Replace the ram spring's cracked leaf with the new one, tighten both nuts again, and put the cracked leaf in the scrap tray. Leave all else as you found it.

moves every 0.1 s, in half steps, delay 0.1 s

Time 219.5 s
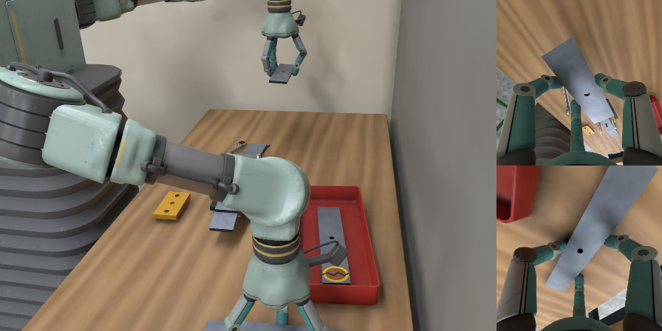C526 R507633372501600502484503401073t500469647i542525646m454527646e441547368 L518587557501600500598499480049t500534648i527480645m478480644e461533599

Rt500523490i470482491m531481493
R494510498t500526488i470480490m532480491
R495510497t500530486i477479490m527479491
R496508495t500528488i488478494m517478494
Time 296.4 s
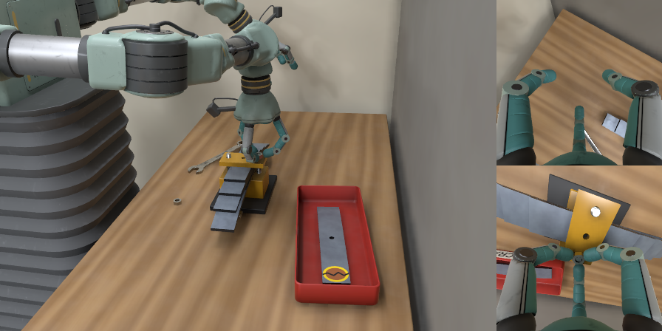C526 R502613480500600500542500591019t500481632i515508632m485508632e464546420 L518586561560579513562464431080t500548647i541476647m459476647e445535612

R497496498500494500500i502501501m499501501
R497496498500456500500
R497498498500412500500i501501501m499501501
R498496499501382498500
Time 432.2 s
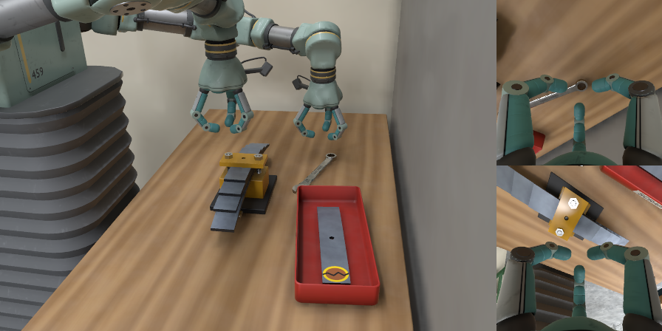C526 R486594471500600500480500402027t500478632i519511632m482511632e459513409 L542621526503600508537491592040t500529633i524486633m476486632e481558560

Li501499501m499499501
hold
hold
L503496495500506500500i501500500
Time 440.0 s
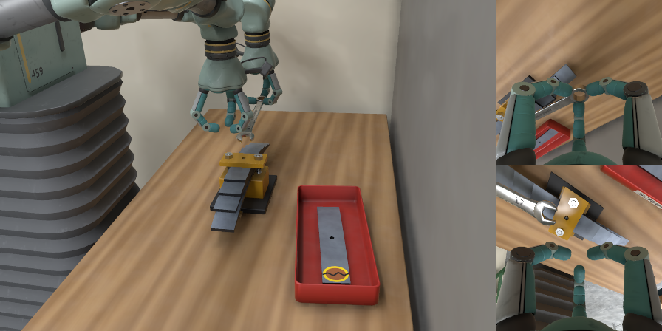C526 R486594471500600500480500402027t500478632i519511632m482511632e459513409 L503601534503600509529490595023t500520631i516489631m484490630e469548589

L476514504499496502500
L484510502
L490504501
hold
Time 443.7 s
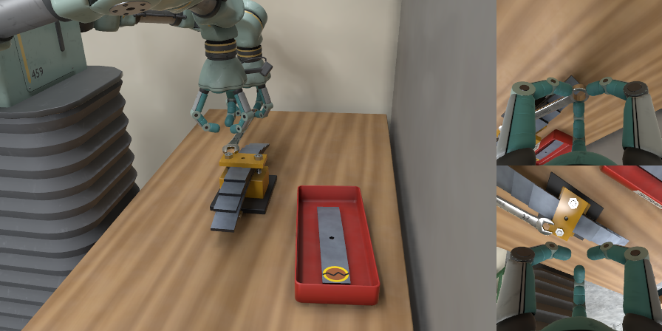C526 R486594471500600500480500402027t500478632i519511632m482511632e459514409 L499609534502600509535491593023t500520631i517490631m484490630e466553591

L487496498500496500500
L484496499500494500500
L483496501498494499500
L486498500497494501500t500489494i485513486m516507488
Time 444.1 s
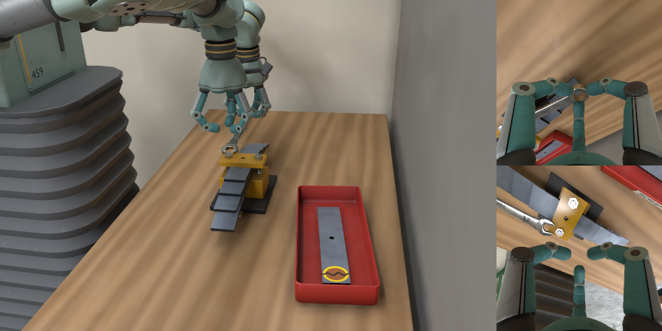C526 R486594471500600500480500402027t500478632i519511632m482511632e459514409 L498609534502600509533491594023t500520631i517490631m484490630e465553592

L491498496
L496498495
L499498490500500500500
L499498490
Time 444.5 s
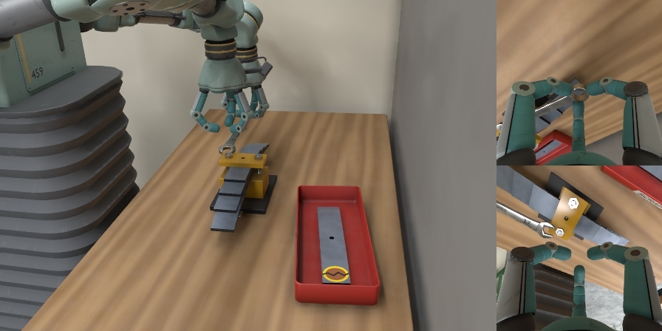C526 R486594471500600500480500402027t500478632i519511632m482511632e459514409 L497609534502600508531492595023t500520631i517490631m485490630e465554592

L498496489
L497496491
L497496491
L495496492500498500500
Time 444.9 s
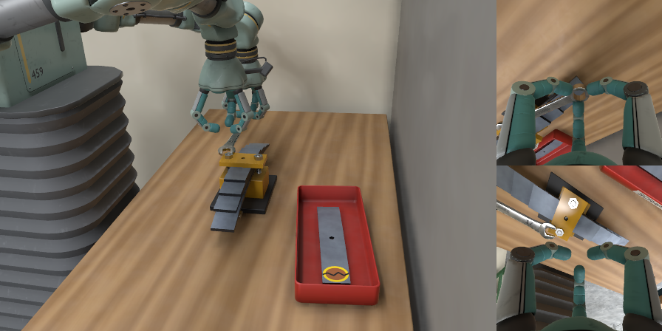C526 R486594471500600500480500402027t500478632i519511632m482511632e459514409 L497609533502600508531491595023t500521631i517491631m485490630e466554591

L491496492500496500500
L486496493500494500500
L483496494500492500500
L482496495497492501500
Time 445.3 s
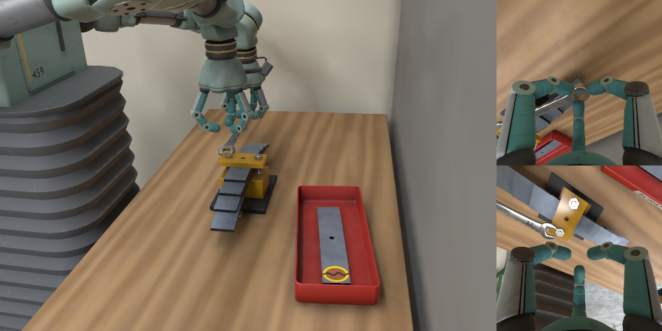C526 R486594472500600500480500402027t500478632i519511632m482511632e459514409 L496609533502600509528491596023t500522631i518492631m485491630e466554591

L483496494497492501500t500487493i483510486m514507489
L481496492497492501500
L482496491500492500500
L482494491500492500500
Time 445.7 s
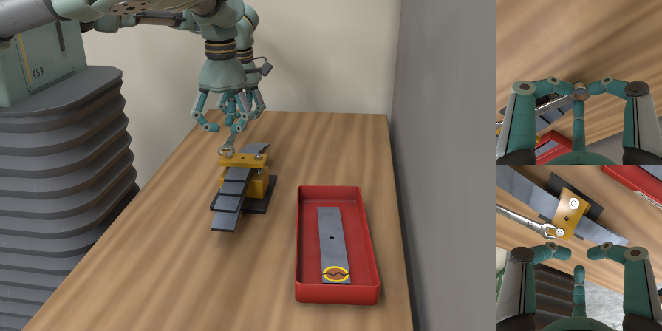C526 R486594472500600500480500402027t500478632i519511632m482511632e459514409 L493610533501600508522492597023t500522631i518492631m486491630e465555592

L482494488500492500500
L483496486498492499500
L485496483498494499500
L490496479
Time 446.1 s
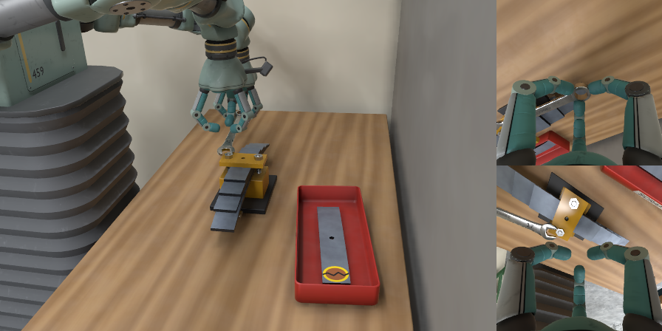C526 R486594472500600500480500402027t500478632i519511632m482511632e459514409 L491609533501600509517491598023t500523632i518493630m486492630e465555592

L492496476
L499496497t500484491i483506488m514507488
hold
L499496502500500500500
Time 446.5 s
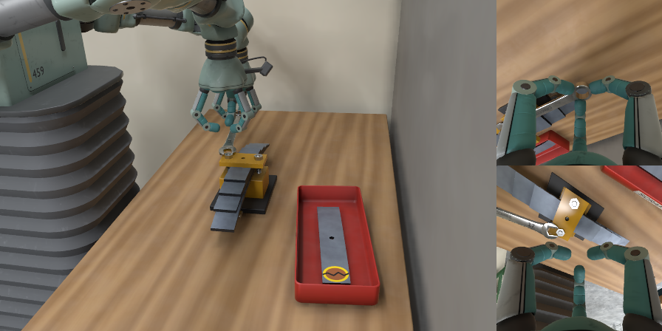C526 R486594472500600500480500402027t500478632i519511632m482511632e459514409 L491609532501600508516491598023t500523632i518493630m486493630e465556591

hold
hold
hold
L498496503t500487492i484509488m513508489
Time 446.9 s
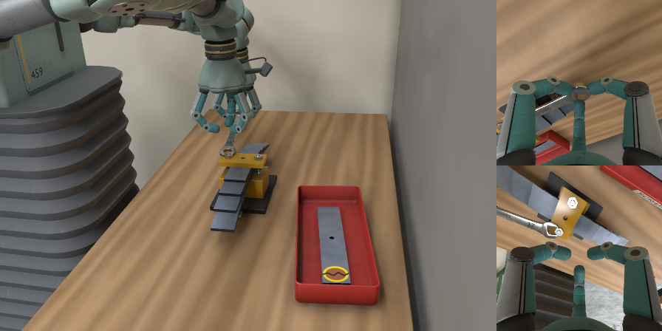C526 R486594471500600500480500402027t500478632i519511632m482511632e459514409 L491609532501600508517492598022t500522632i518491630m486492630e464556592

L498496506
L497494508
L497492508t500488492i485509488m512507489
L496486507
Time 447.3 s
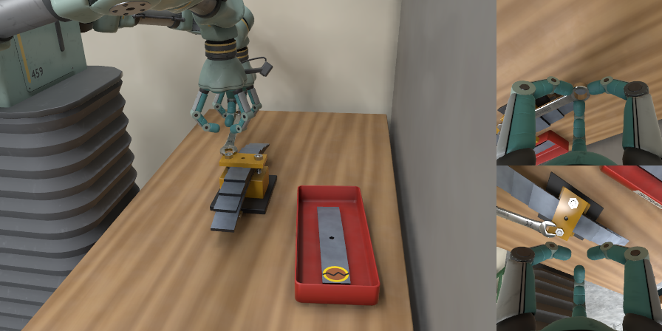C526 R486594471500600500480500402027t500478632i519511632m482511632e459514409 L491609534501600508516492598022t500522632i517491630m486492630e464556593

L497480505i486509489m512507490
L497474501t500489493
L497470498i485510488m513507489
L497468498
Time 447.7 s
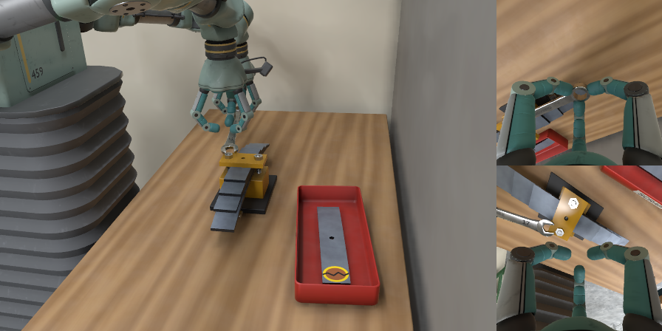C526 R486594471500600500480500402027t500478632i519511632m482511632e459514409 L490606535501600509516491598022t500521631i517491630m486492630e463554594

L497470498t500489494m514508488
L498478499i484511487m515508487
hold
L498494499500500500500
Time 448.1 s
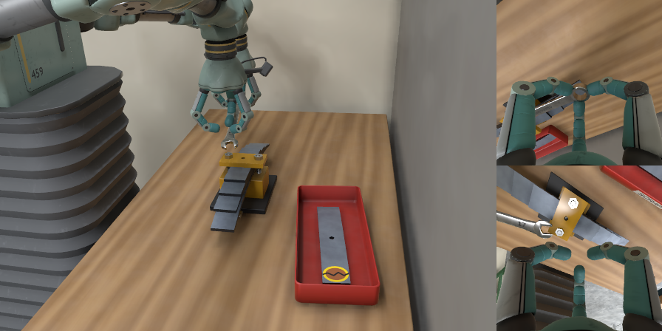C526 R486594471500600500480500402027t500478632i519511632m482511632e459514409 L490602534501600509516491598022t500521631i517491630m486492630e464551594

L497496498
L497496498
L497494498
L497488501500502500500
L497478505500506500500
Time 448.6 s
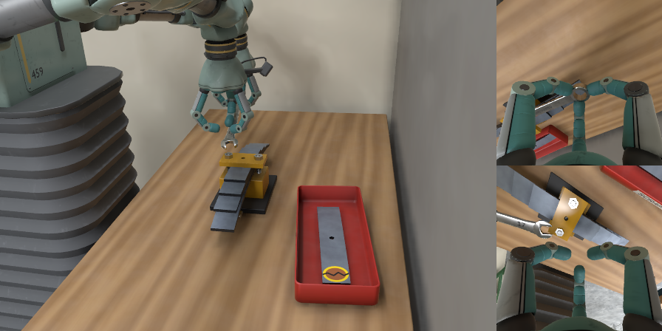C526 R486594471500600500480500402027t500478632i519511632m482511632e459514409 L490602535501600509516491598022t500521631i517491630m486492630e464551594

L496470509498512499500
L497466512498516499500
L495474518498520499500
L494484520499526502500
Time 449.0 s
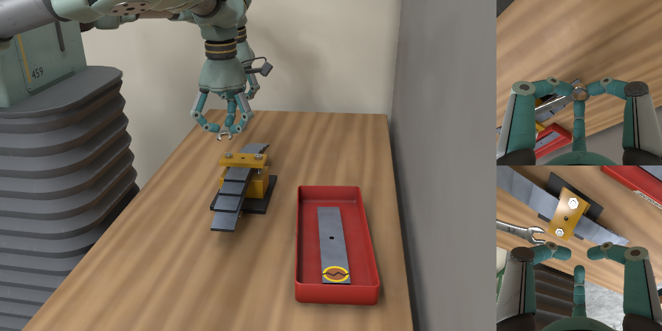C526 R486594471500600500480500402027t500478632i519511632m482511632e459514409 L490597536502600509523491597022t500521631i517491630m486492630e463548595

L494492527499530502500t500489495i484511486m516507486
L495496530500536500500
L495502533498538499500
L494512532498538499500
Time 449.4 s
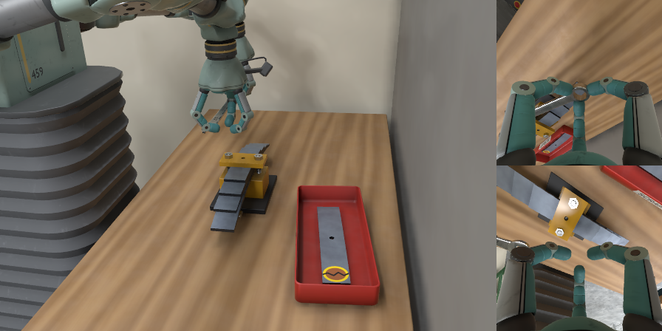C526 R486594471500600500480500402027t500478632i519511632m482511632e459514409 L490597541503600508542491591022t500521631i517491630m486492630e460546599

L495532530500532500500
L494554524500528500500
L495580518500520500500
L497596512500516500500
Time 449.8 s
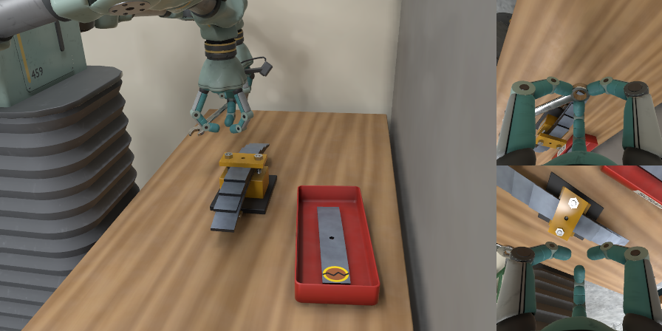C526 R486594471500600500480500402027t500478632i519511632m482511632e459514409 L489604547505600507559491580022t500521631i517491630m486492630e455547604

L496600507500510500500
L496592502
L496580499
L497568501498502499500
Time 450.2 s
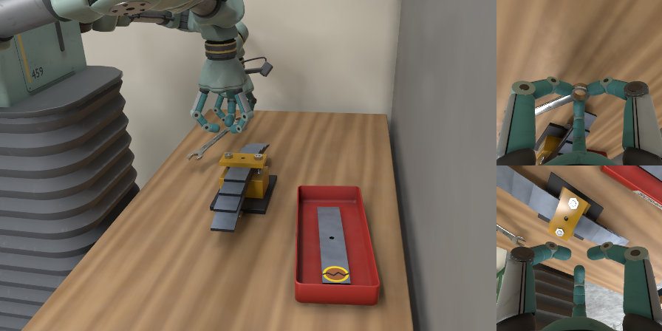C526 R486594471500600500480500402027t500478632i519511632m482511632e459514409 L489621548505600507563491577022t500521631i517491630m486492630e452554605

L498554499t500490496i484512486m516507486
L498542499
L497528498500500500500
L497516498
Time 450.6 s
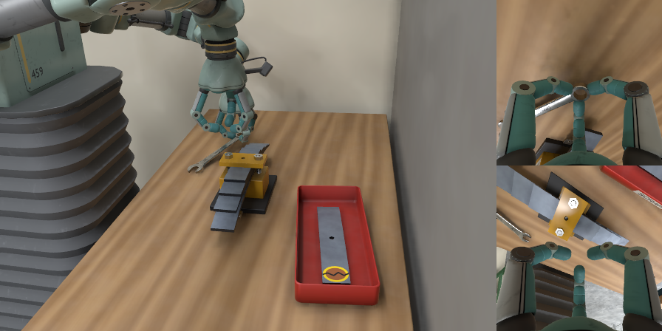C526 R486594471500600500480500402027t500478632i519511632m482511632e459514409 L489632548505600507564492576022t500522632i518491630m486492630e451560604

L497506498
Lt500489494m515506488
hold
hold
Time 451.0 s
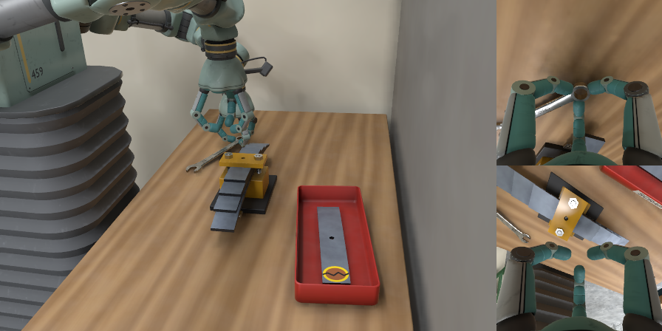C526 R486594471500600500480500402027t500478632i519511632m482511632e459514409 L489634548505600507564492576023t500522633i518492630m487492629e451561604

hold
L498496499
L498498499
L498500499
L498504499
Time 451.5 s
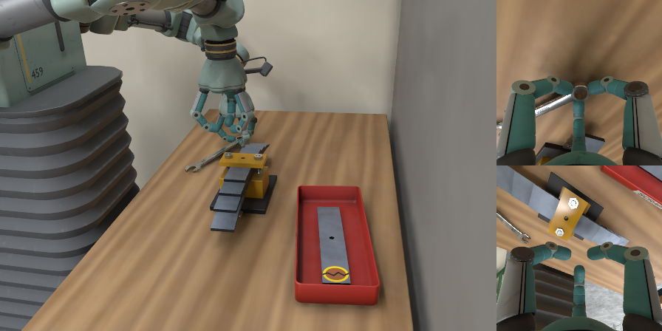C526 R486594471500600500480500402027t500478632i519511632m482511632e459514409 L489634548505600507564492576023t500522633i518492630m487492629e451561604

L497506498
L497506498501500498500
L497506498i484510486m514506489
L498506499
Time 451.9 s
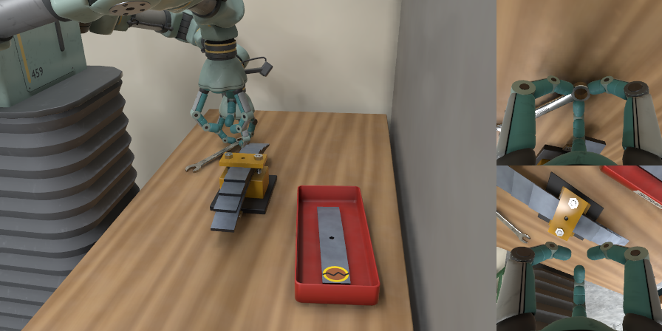C526 R486594471500600500480500402027t500478632i519511632m482511632e459514409 L489635548505600507564492576023t500522633i518492630m487492629e451562604

L498506499
L498506499
L498506499
L498506499
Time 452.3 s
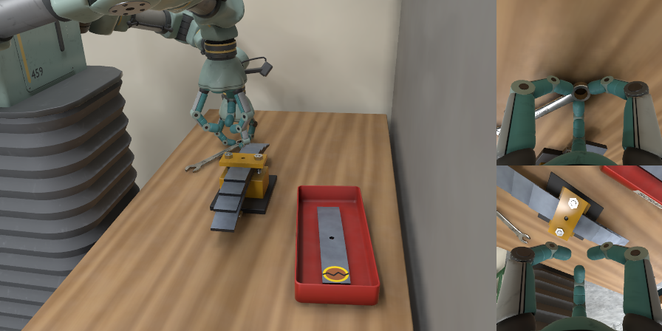C526 R486594471500600500480500402027t500478632i519511632m482511632e459514409 L489637548505600507564491576023t500522633i518492630m487492629e451562603

L498496499
Lt500487493i483510487
hold
hold
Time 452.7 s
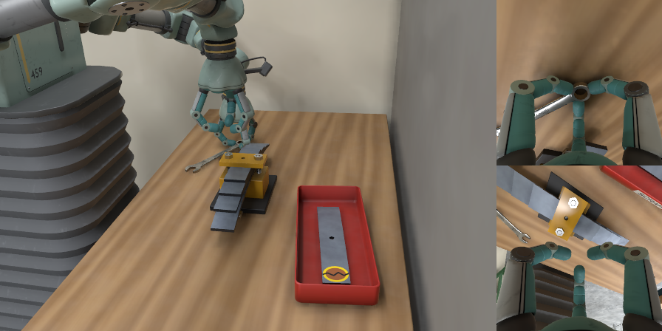C526 R486594471500600500480500402027t500478632i519511632m482511632e459514409 L489637548505600507564491576023t500522633i519492630m487491629e451563603

hold
hold
Lt500490494i486508490m511505492
Lt500496498i494504497m505502498
Lt500501500i501500500m499500500
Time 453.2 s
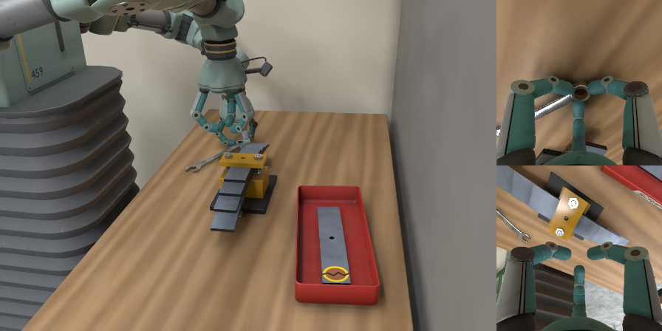C526 R486594471500600500480500402027t500478632i519511632m482511632e459514409 L489637548506600507564491576023t500522633i519492630m487491629e451563603

Lt500502500i502499500m498499500
Lt500503500i503499500m497498500
Lt500504500i503498500m496498500
Lt500504499i505496501m493496501
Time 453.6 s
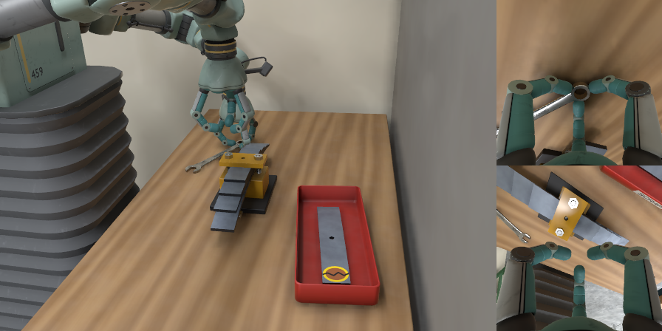C526 R486594471500600500480500402027t500478632i519511632m482511632e459514409 L489637548506600507564491576027t500525633i520491630m485491629e451563603

Li503496502m493497503
Lm494497503
hold
Li501498502m497499502
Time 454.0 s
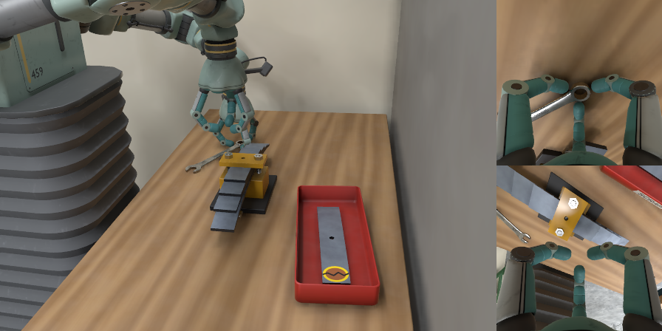C526 R486594471500600500480500402027t500478632i519511632m482511632e459514409 L489637548506600507564491576038t500529632i524488631m478487631e451563603

Lt500499500m497499502
Li501498502
Lm497499502
Li501498502m496498502
Li501497502
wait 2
L497490498
L497478498500498500500i502497502
L498466499500494500500i502498501
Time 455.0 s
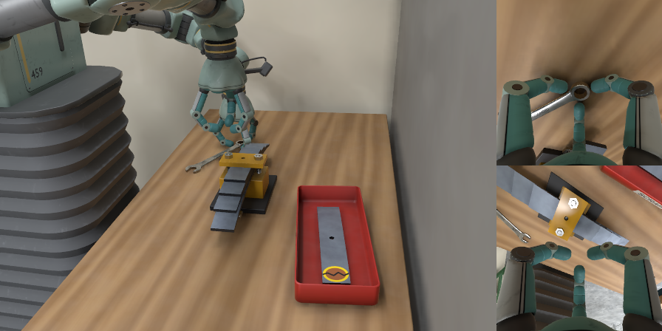C526 R486594471500600500480500402027t500478632i519511632m482511632e459514409 L489636548506600507564491576040t500528632i524486633m475486633e451562603

L498462499500490500500i500501499m501501499
L498468499500490500500m502501499
L497478498i499502499
L498486499500496500500
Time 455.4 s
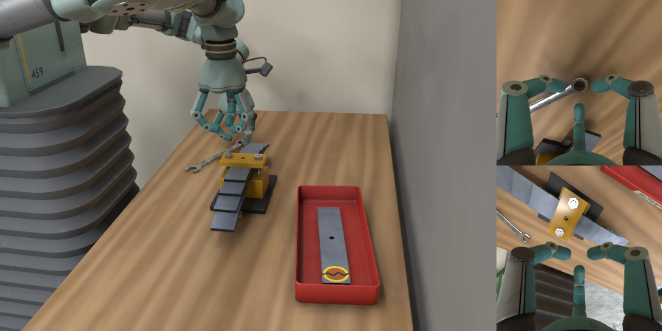C526 R486594471500600500480500402027t500478632i519511632m482511632e459514409 L489631548505600507560491579042t500528632i525485633m475486633e451560604

hold
L498496499
hold
hold
L496504499500506500500
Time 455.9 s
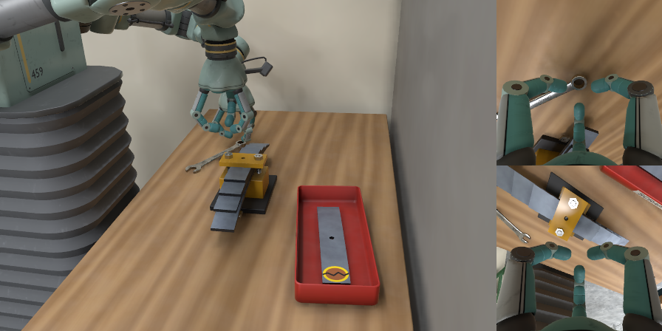C526 R486594471500600500480500402027t500478632i519511632m482511632e459514409 L489629548505600507559491580040t500528632i524486633m475486633e451560604

L496512502500510500500
L496522502500512500500
L496528502501508498500
L497524501501506498500
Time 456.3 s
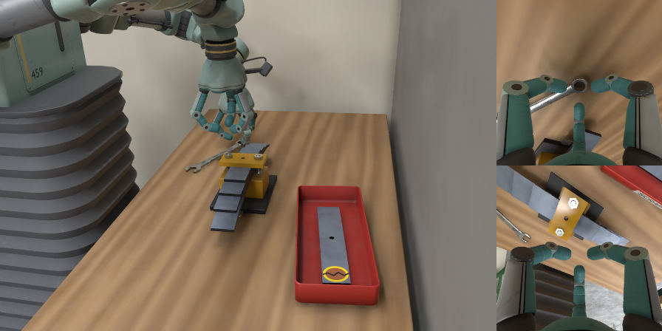C526 R486594471500600500480500402027t500478632i519511632m482511632e459514409 L489632549505600507563492578040t500528632i524486633m476486633e451560604

L497516501
L498506499
L498500499500500500500
hold
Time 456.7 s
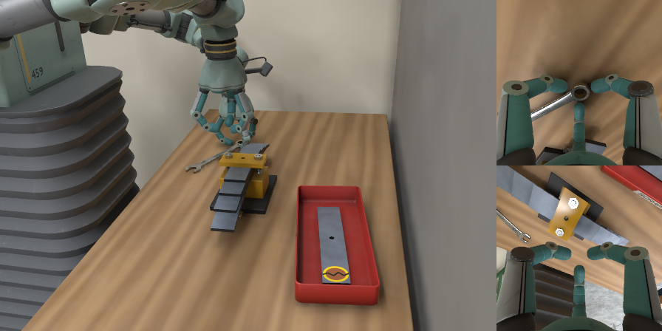C526 R486594471500600500480500402027t500478632i519511632m482511632e459514409 L489636549506600507565491576040t500528632i524486633m476486633e450562604

hold
L498498499
L498500499
L497504498
L497506498
L497506498
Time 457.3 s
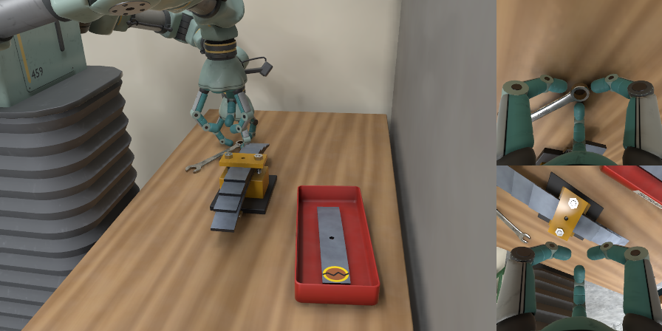C526 R486594471500600500480500402027t500478632i519511632m482511632e459514409 L489636549506600507565491576040t500528632i524486633m476486633e450562604

L498496499
hold
hold
hold
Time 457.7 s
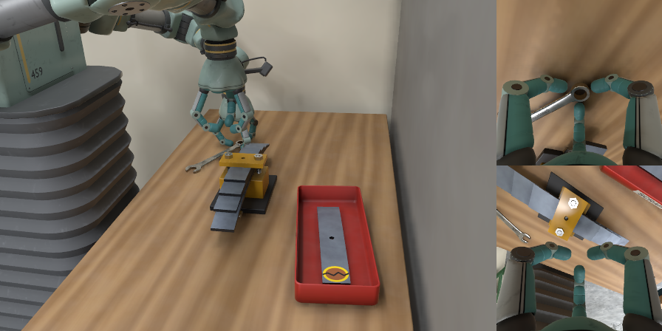C526 R486594471500600500480500402027t500478632i519511632m482511632e459514409 L489636549505600507565491576040t500528632i524486632m476486632e450562604

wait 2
L496500499t500498500i498501500m502501500
L496504499t500498499i497502498m503502498
Lt500493497i490506495m510506495
L497502498t500488494i484509490m516509490
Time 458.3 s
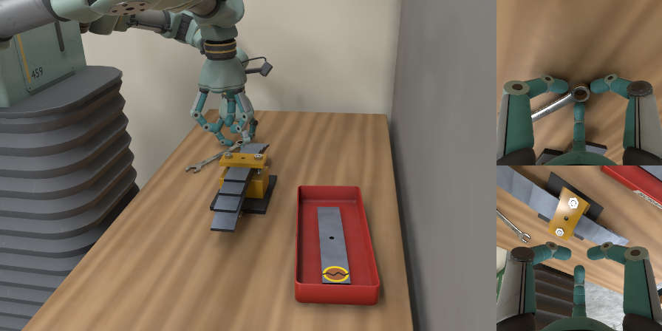C526 R486594471500600500480500402027t500478632i519511632m482511632e459514409 L489636549506600507565491576037t500526632i523487632m477487632e450562604

Lt500485493i482511488m518511488
Li486508491m514508491
Lt500487494i485509491m515509491
Li485509490m516509490
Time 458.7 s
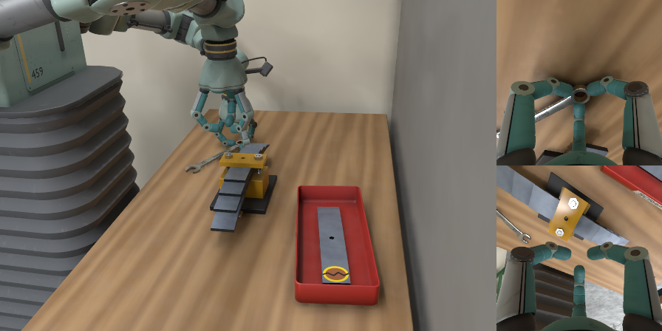C526 R486594471500600500480500402027t500478632i519511632m482511632e459514409 L489637549505600507565491576024t500521630i516491629m483490629e450563604

Lt500488493
Lm516509488
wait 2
L498490499
L498478499
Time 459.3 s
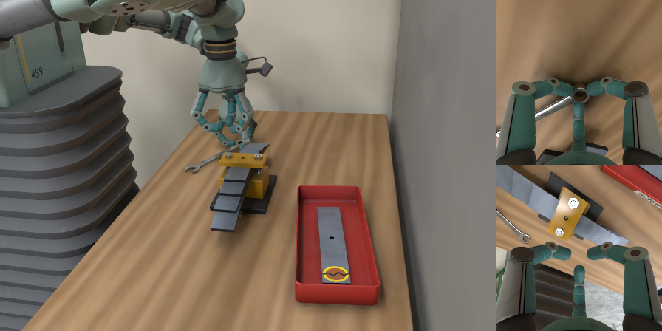C526 R486594471500600500480500402027t500478632i519511632m482511632e459514409 L489637549505600507565492576023t500521631i516491630m484490630e450563604

L498462499
L498448499
L498432499i484509488
L498418496500498500500
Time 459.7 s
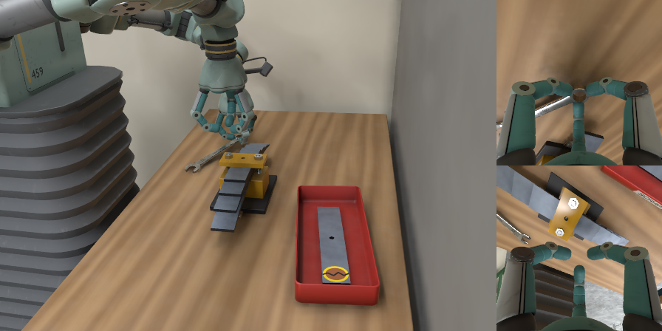C526 R486594471500600500480500402027t500478632i519511632m482511632e459514409 L489631549506600507564491576023t500520630i516490630m484489630e450560604

L500404493500494500500
L503394488500490500500
L506390483500484500500
L509394475499478502500
